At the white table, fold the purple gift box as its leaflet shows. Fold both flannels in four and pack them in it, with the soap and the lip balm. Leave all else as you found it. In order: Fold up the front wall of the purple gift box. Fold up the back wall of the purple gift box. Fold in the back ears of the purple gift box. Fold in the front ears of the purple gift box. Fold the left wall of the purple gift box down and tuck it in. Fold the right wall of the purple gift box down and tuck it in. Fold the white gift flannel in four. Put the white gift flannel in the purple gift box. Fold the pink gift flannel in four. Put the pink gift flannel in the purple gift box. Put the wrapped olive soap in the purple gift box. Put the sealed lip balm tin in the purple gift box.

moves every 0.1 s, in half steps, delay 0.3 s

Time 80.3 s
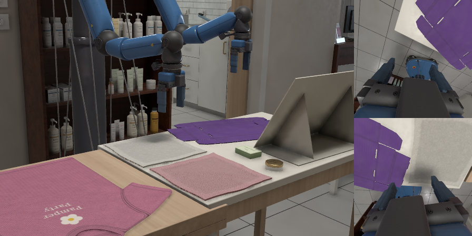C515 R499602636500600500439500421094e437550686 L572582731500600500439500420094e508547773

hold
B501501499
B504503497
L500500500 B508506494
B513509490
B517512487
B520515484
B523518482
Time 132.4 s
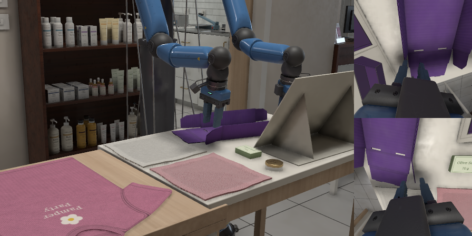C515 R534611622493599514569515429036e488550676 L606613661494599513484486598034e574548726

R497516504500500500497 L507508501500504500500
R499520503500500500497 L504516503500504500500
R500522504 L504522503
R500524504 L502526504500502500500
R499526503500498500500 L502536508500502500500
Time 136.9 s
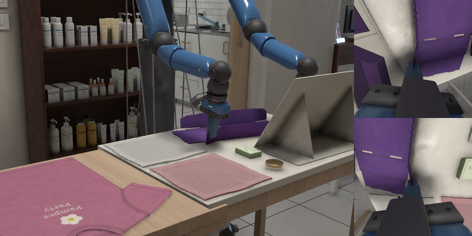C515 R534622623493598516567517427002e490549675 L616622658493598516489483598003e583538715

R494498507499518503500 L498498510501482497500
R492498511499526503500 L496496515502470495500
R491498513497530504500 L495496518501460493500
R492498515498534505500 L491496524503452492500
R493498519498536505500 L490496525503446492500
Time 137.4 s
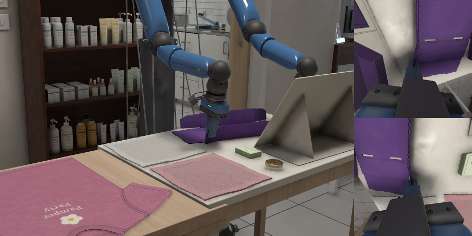C515 R533622623493598516558517421002e489550676 L616622660493598516479483596002e583539716

R492498521498538505500 L487494524505444491500
R493498523498540505500 L483494524505444491500
R495498522499540507500 L480496523505442491500
R498498523499540507500 L477496522505442491500
R499498525498542505500 L477496517505442491500
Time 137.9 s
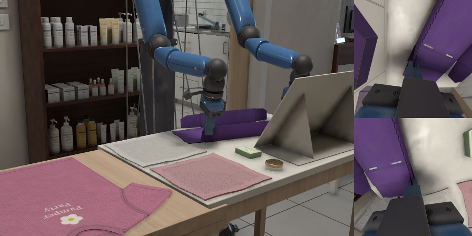C515 R531621628493599515528517405002e486552680 L613620666494598516435484574002e578545724

R501498526499544507500 L475496517505442491500
R503498525499544507500 L474498515505442491500
R503498525497544508500 L473498508505442491500
R506498526497544508500 L472498507505442491500
R508498525499544507500 L473498504504442489500
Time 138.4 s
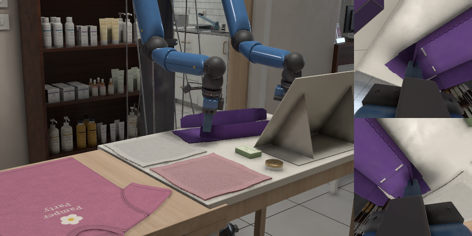C515 R531620634493598516487515402002e483554685 L606619671493598516405489528002e573550731

R509498524499544507500 L472498502505442491500
R511498523497546508500 L473498499505442491500
R513498523497546508500 L474500497505442491500
R514498520498544505500 L476500491503442492500
R515500517498542505500 L477500489502440490500
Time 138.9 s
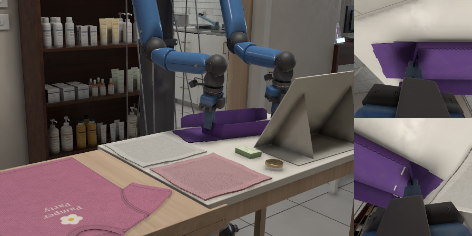C515 R533619641493598516446510416002e482556689 L599619672493598516404498473002e569552734

R516500515496540506500 L478500486504440489500
R516500515499540507500 L482502484505442491500
R515500513499538507500 L485502483503442492500
R514500511498536505500 L486502480503444492500
R513500509498532505500 L491502480503448492500
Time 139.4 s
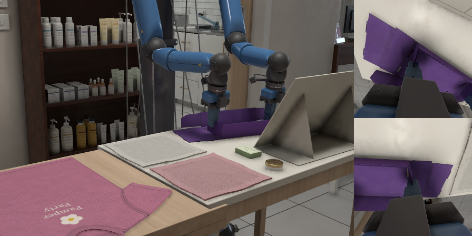C515 R537619646493599516417503444002e482556691 L592619669494598516433508426002e567552734

R512500507498530505500 L494502483503454492500
R511500504498528505500 L496502487504462494500
R510500502500524504500 L498500490502472495500
R510500502499526503500
R512502503498532505500 L503500505498508501500
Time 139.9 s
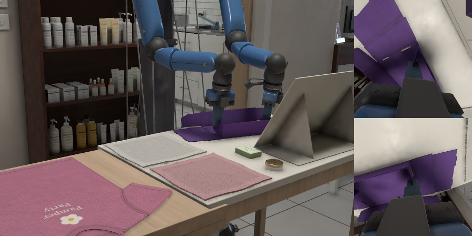C515 R541619649493599516404498472002e484555691 L589620664493598516475514404002e567551730

R516502501497538508500 L507498514498528505500
R521502499497546508500 L510496522497544508500
R523502498497554508500 L513496527497556508500
R523504493495556509500 L517496527495562509500
R521504492495552509500 L521498525495562509500
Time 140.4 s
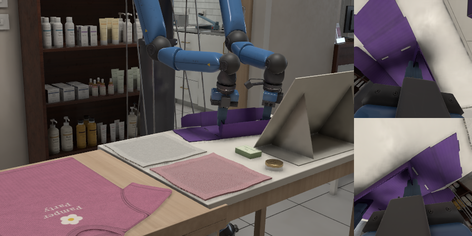C515 R545619650493598516400493502002e486555690 L589620665493598516470513406002e567551730

R518504491497546508500 L521498521497560508500
R514502491498538505500 L522498518497556508500
R510502493498528505500 L520498515497550508500
L519498511496544506500
R496500500501492497500 L518498509498536505500
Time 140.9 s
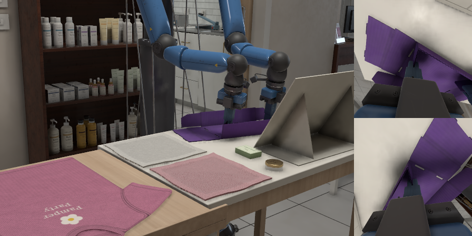C515 R552620648493598516413486547002e492552686 L594619671493598516423505437002e567553735

R486498507502470495500 L514498507497530504500
R477498511503452492500 L511500504499522503500
R471498509505440491500 L508500503499514503500
R468498507506432488500 L505498502500508500500
R464498504506430488500 L504498500500504500500
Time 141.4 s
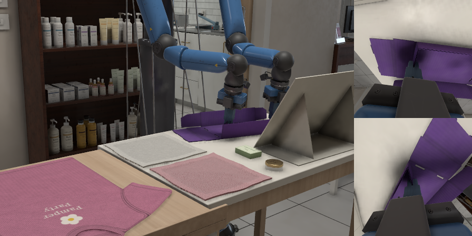C515 R551619648494599516410487542002e492552686 L598619674493598516405499469002e568553737

R464498499506428488500 L503500501500504500500
R467500496504432489500
R470500492505440491500 L500500500500500500500
R476500491504452494500
R483500493502466495500 L502500499500500500500
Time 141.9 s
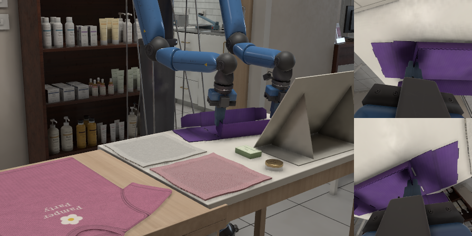C515 R542619649494599516403498477002e485555690 L599619674493598516403497476002e569553736

R491500495501478497500
hold
hold
hold
hold
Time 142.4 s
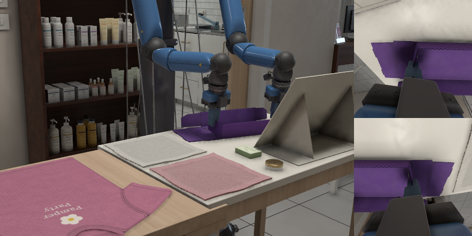C515 R537619647493598516417503445002e482556691 L599619674493598516403497476002e569553736

R498500501
hold
hold
R498500501500500500518 L501498502500500500518
hold
L500500500
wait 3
R500500500500500500507 L500498500500500500507
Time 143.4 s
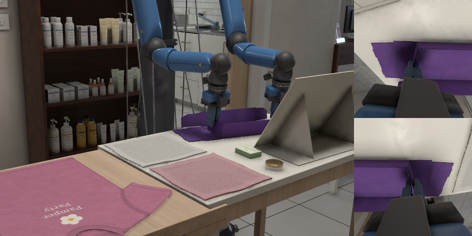C515 R537619648493598516417503445017e482556691 L599619674493598516403497476010e569553736

R500498500 L500498500500502500500
R500498500500500500507 L502498499500504500507
R500498500500498500500 L504498498500506500500
R498496501501496497503 L506496499500506500503
R500490500501496497500 L505492497498506501500
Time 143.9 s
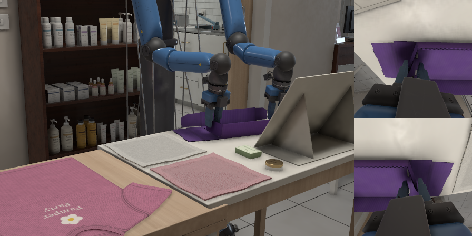C515 R537619647493598516417503445033e482556691 L599619674493598516403497477033e569553736

R499486498500496500503 L505486496499506503503
R500480496500496500500 L503480496501506502500
R500476496500496500500 L504474498500504500500
R501472497499500498500 L499474498499500498500
R503472501497504499500 L496474500497494499500
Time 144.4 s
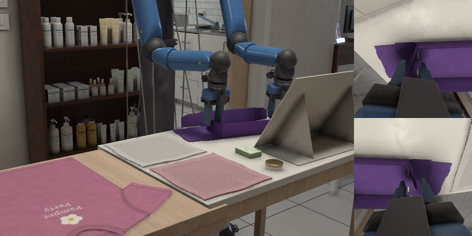C515 R537616647494598516419504442040e481556691 L601617673493598516402496483040e569553736

R503476501496508500500 L496476500496492497500
R504480503496510500500 L497480499496490497500
R500488504496514500500 L498488501496486497500
R496496506496518500500 L499494507496482497500
R491498509496524500500 L498498514496476497500
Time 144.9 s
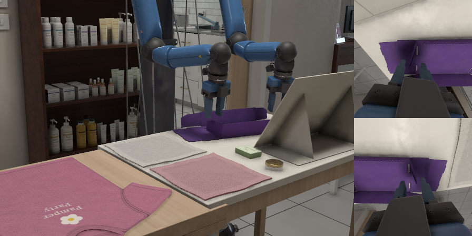C515 R537609647495599514417504445040e481556692 L601610673495599514402498480040e569553737

R487498515496528500500 L499498521496472497500
R483498519496532500500 L499498525496470497500
R480498523494534501500 L499498529496466495500
R478498524493536499500 L500498533494462496500
R477500526493538499500 L499500536494462496500
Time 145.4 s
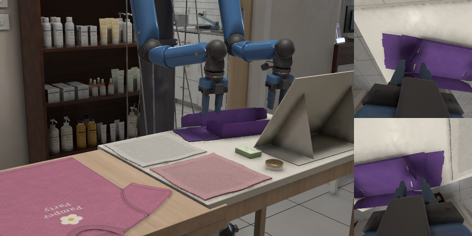C515 R535608649498599510407502464040e478557695 L600608676495599509409499459040e567555741

R475500527494540501500 L498500537496460495500
R474500528494542501497 L498498538495458494497
R475500527493542499500 L499498536493460494500
R477500526493540499500 L499500536494460496500
R479500526493538499500 L498500532496460495500
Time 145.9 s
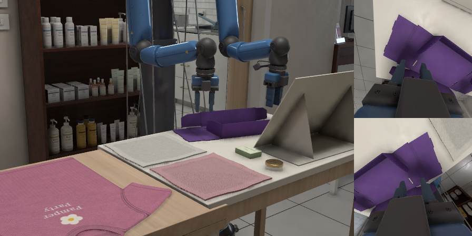C515 R529608656501600504400501500040e468559704 L600608686497600503430500429040e562558752

R482500522493538499500 L499500529496462495500
R483500521495538498500 L497500526495462498500
R486500522497540495500 L496500524494462501500
R486500522497542493500 L496502524493460503500
R486500522497542493500 L495502527493458503500
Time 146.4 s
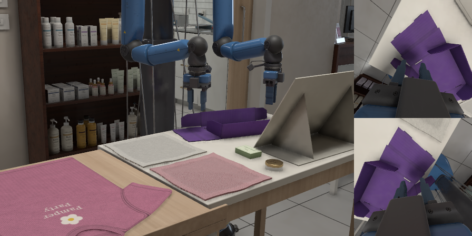C515 R523608663502600497407503537037e458559711 L599608695502600497461498408037e556559763

R486502522497544493500 L495500527492456502500
R486502522497546493500 L494502525492456502500
R486502522497546493500 L494504525492456502500
R486504522497546493500 L494502525492454502500
R488504521497544493500 L496502524493456503500
